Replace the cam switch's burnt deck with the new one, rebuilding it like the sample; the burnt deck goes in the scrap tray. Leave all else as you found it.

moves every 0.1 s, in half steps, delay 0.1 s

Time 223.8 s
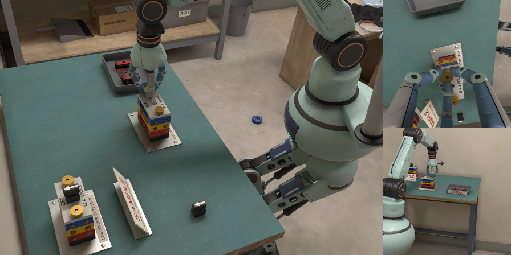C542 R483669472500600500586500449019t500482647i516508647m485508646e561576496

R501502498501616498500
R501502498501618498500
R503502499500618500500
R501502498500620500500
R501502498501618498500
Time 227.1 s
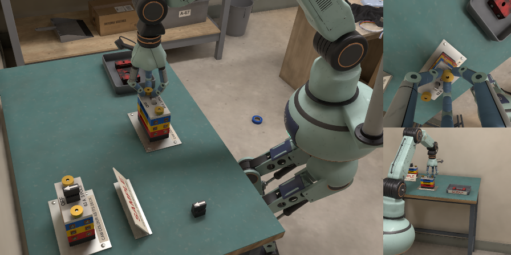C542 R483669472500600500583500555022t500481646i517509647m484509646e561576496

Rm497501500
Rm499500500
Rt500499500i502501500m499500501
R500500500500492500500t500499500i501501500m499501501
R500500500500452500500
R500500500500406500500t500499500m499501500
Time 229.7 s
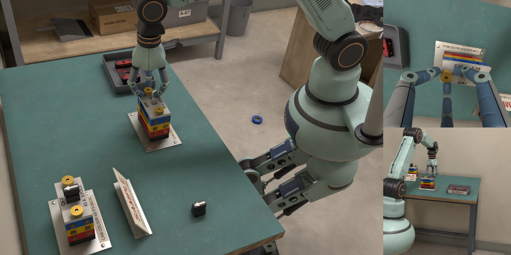C542 R484669472500600500517500402031t500476646i520511647m480512646e561576496

R500498500500382500500
R500500500498382499500
R500500500497382501500
R500500500499390502500
R500500500500430500500
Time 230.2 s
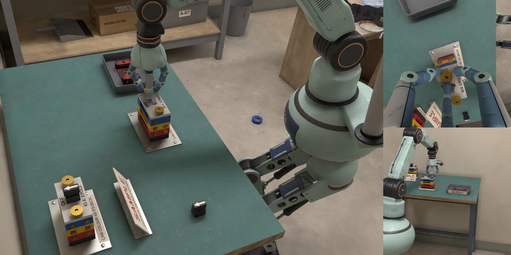C542 R483669472500600500596499470031t500476646i520511647m480511646e561576496

R500500500500474500500
Rm499502501
hold
Rt500505500i495497500m503499501
Rm504498500
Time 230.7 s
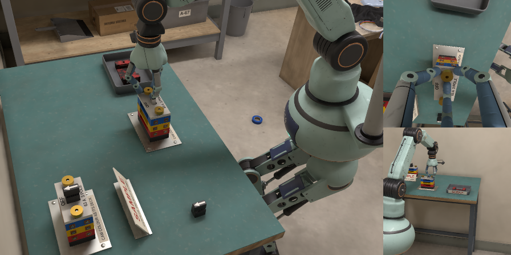C542 R483669472500600500600500501030t500477646i520511647m480511647e561576496

Rt500505500i495497500m505497500
Rt500505500i495497499m505497499
Rt500499500i499500499m505497500
Rt500502499i495498498m503498499
Rt500506497i491495496m507496496
Rt500508497i490494496
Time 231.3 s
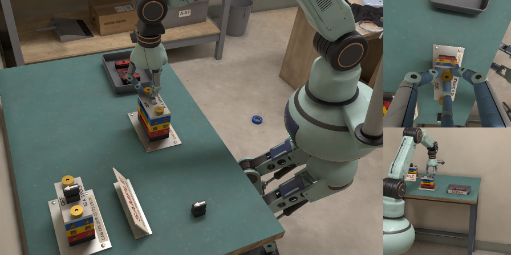C542 R484669472500600500600500501020t500481647i516509647m485509647e561576496

R500500500500508500500t500507497m507496496
R500500500500548500500i492495496
R500500500500592500500m507495496
R500500500501612498500t500507497i491495495m508495496
R500500500501618498500i490494494m509494495
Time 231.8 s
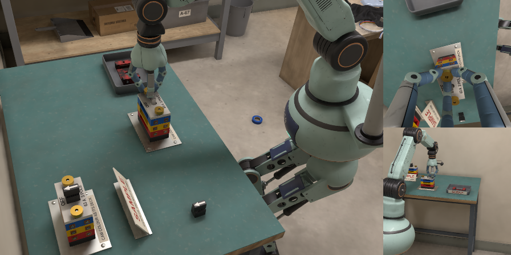C542 R483669472500600500590500457019t500482646i515508647m485509646e561576496

R500500500503618499500t500509496i489493494m510494495
R502500501502620501500
R502500501500618500500
R502500501500618500500
R502500501501618498500
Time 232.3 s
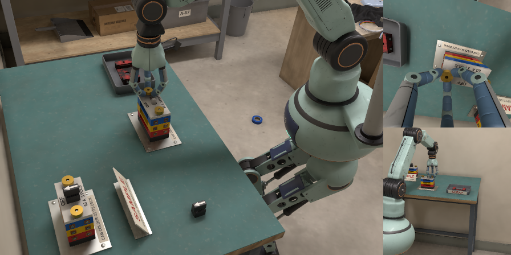C542 R483669472500600500503500400019t500482646i515508646m485509646e561576496

R503500499501620498500
R503500499501620498500
R503500499500618500500
R503500499500618500500i490493495m510493494
R503500499501618498500
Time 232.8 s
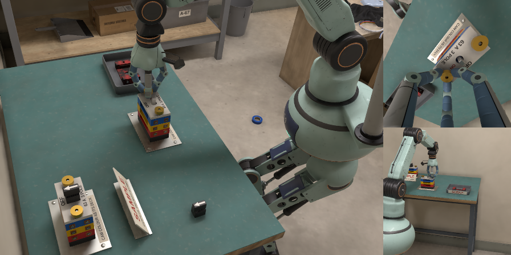C542 R483669472500600499412500453019t500482646i514509646m485509647e561576496

R503500499501618498500
R504500497500618500500
R504500497500618500500
R502500496501618498500
R502500496501618498500
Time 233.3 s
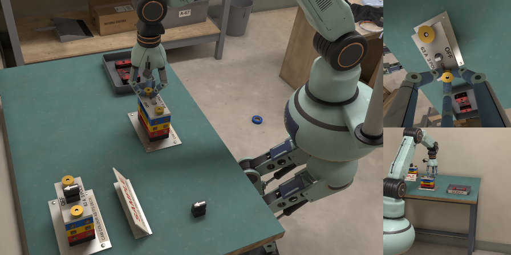C542 R483669472500600499417501556019t500483646i515509647m485509646e561576496

R502500496500618500500
R501500498500618500500
R501500498500616500500
R502500496503618499500
R501500498503618499500
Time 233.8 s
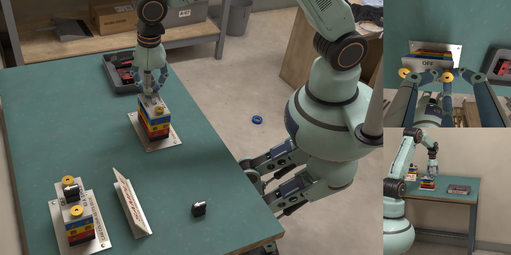C542 R483669472500600499512501599019t500483646i515509647m485509646e561576496

R499500497500618500500
R501500498500610500500
R501500498500568500500
R499500497500526500500
hold
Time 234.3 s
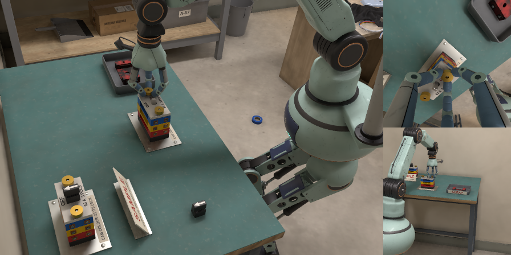C542 R484669472500600500583500556019t500482646i516509647m486509646e561576496

hold
Rt500506498i491494496m507494497
R500500500t500502499i497498499m502498499
Rt500499500i501501500m499501500
Rt500497500i503502500m497502500
Rt500496500i504502500m496502500
hold
Ri503502500
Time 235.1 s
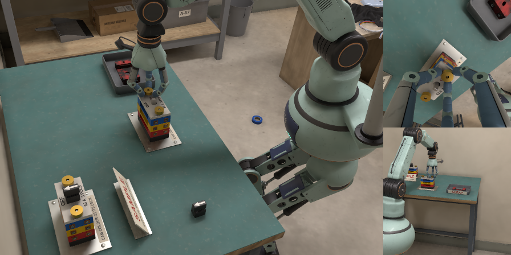C542 R484669472500600500583500555027t500478646i519511647m482511646e561576496

Rt500499500i501501499m498500500
R500500500500492500500
R500500500500452500500m499500500
R500500500500408500500
R500500500500386500500
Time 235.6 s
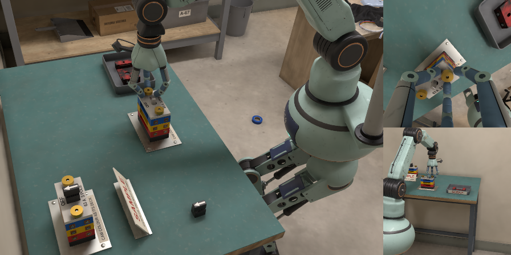C542 R484669472500600500568500574030t500477646i521512646m480511646e561576496

R500500500500382500500
R500500500497382501500
R500500500497382501500
R500500500500382500500
R500500500500384500500
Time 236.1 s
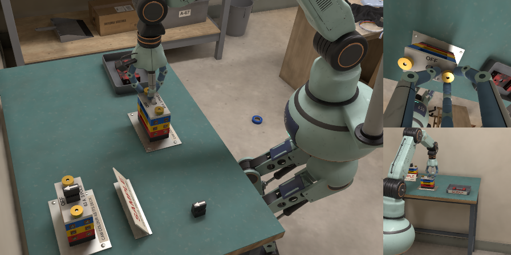C542 R484669472500600499465501594031t500477646i521512646m480511646e561576496

R500500500498382499500
R500500500498382499500
R500500500500382500500
R500500500499382502500
R500500500497382501500
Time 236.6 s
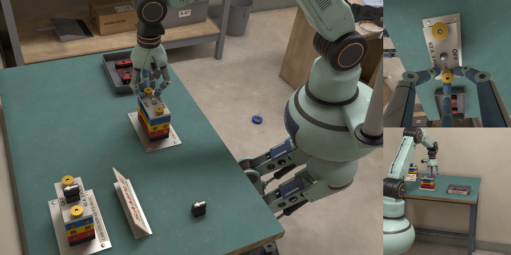C542 R484669472500600500401500513031t500477646i521512646m480511646e561576496

R500500500498382499500
R500500500500382500500
R500500500500384500500
R500500500500382500500
R500502500500382500500
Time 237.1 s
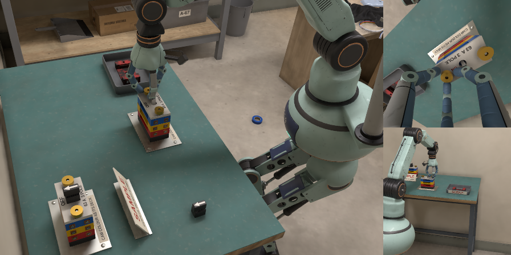C542 R483669472501600499444500417030t500477646i519512646m480511646e561576496

R501502498499382502500i502500501
R500500500497382501500
R500500500500380500500
R500500500500382500500
R500500500500384500500
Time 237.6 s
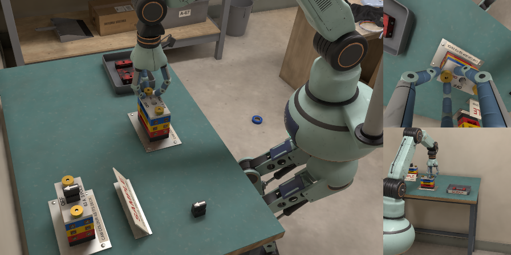C542 R484669472501600500549500413031t500477646i521512647m480511646e561576496

R500500500500384500500
R500500500499382502500
R500500500497390501500
R500500500498430499500
R500502500500474500500m499503501
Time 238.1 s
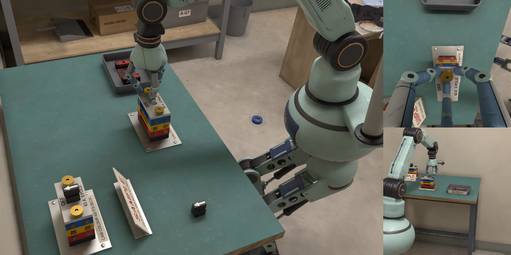C542 R483669472500600499600500496030t500477646i521512647m481510646e561576496

Rm498503501
hold
Rt500505500i495497500m503499501
hold
R501500498t500505500i495497500m504498500
Ri495497500m505497500
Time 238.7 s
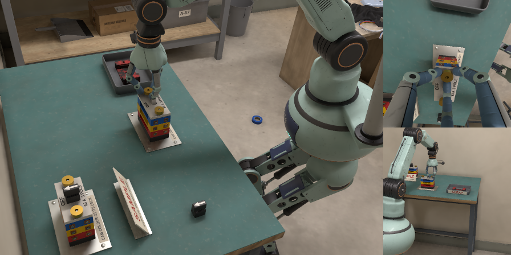C542 R483669472500600499600500501024t500480647i518510647m483510647e561576496

Rt500500499i499500500
Rt500502499i497498498m501499499
Rt500506498i493496496m505497497
Rt500508497i490494495m507496496
R500500500500508500500
R500500500500548500500
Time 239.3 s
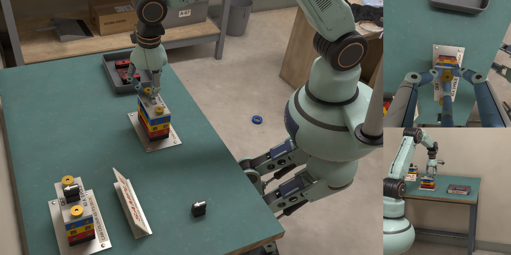C542 R483669472500600500600500501020t500482647i516509647m486508647e561576496

R500500500501592498500m507495496
R500500500501614498500t500507497
R500500500502616501500t500508497i489494495m508494495
R502500501502618501500t500509496i488494494m509493495
R502500501501618498500i488493494
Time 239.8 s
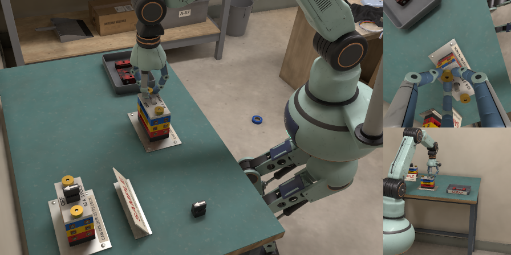C542 R483669472500600500571500430019t500482646i516509647m486509646e561576496

R502500501501616498500
R502500501501618498500i490493495
R503500499500618500500
R503500499500618500500
R503500499501618498500
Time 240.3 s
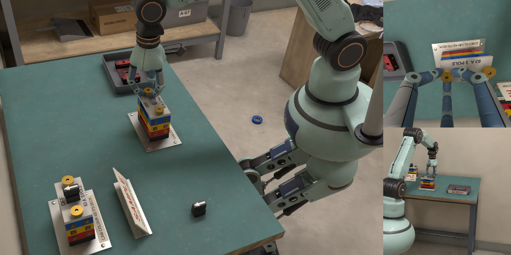C542 R483670472500600500470500405019t500482646i515509647m486508646e560576496

R503500499501618498500
R503500499501618498500
R503500499500618500500
R504500497500618500500
R504500497501618498500m511492494
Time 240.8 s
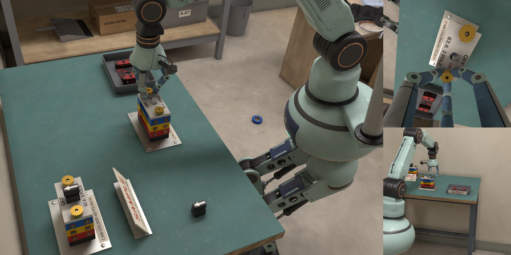C542 R483670472500600499401500484019t500482646i515509647m485508646e560576496

R504500497501618498500
R502500496500616500500
R502500496500618500500
R502500496500620500500
R502500496501618498500
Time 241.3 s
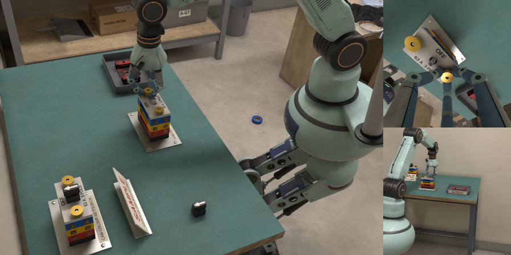C542 R483670472500600499440501580019t500483646i515509647m486509646e561576496

R502500496501618498500
R501500498500618500500
R499500497502618501500
R499500497503618499500
R499500497500612500500
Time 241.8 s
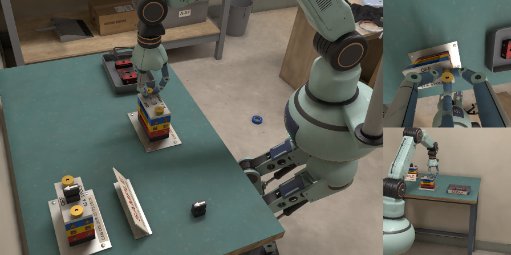C542 R484670472500600500543500590019t500482646i516509647m486509646e561576496

R499500497500572500500
hold
Ri489492494m509491494
hold
Rt500506498i491494496m507493496
Rt500502499i497498499m502498499
Rt500499500i501501500m499501500
Rt500497500i503502500m497502500
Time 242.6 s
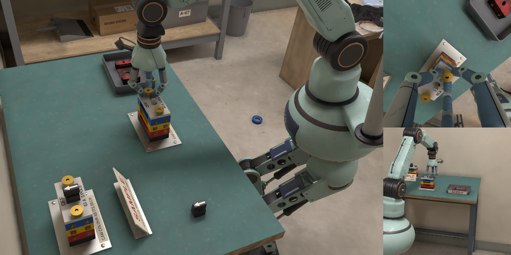C542 R484670472500600500583500555020t500482647i517509647m486509646e561576496

Rt500495500i504502500m496502500
Rt500496500
Rt500498500
hold
R502500501500492500500
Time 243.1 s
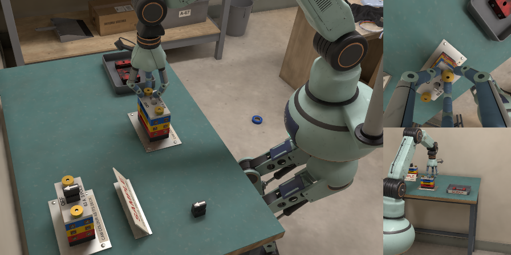C542 R483670472500600500583500556030t500477646i521511648m482512647e560576495

R502500501500452500500
R500500500500408500500
R498500499497386501500i500500499m499500500
R500500500497382501500m498500500
R499500502500382500500
